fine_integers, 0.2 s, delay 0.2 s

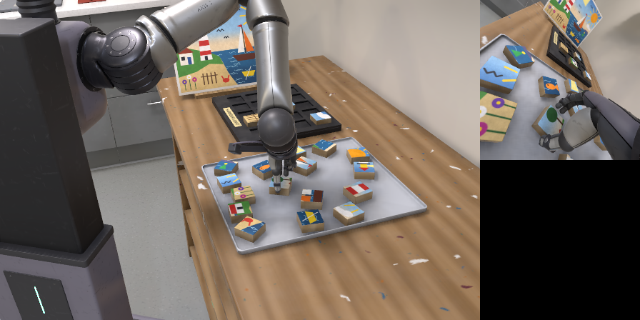R 161 -422 31, 0 0 -100, 100 1 0, 51, tips 12 8 105, 20 71 105, 5 71 106, -8 34 55. Base. Camera -721 -599 610, 83 25 -51, 26 -96 -5
16065,-42209,3143,22057,22334,9,5111,1229,759,10463,2004,7125,10534,548,7136,10563,-832,3384,5521,0,0,0

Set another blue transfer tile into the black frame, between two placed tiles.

16092,-42201,2574,22055,22320,6,5103,1228,789,10463,2001,7145,10534,545,7155,10566,-832,3413,5498,3,0,0
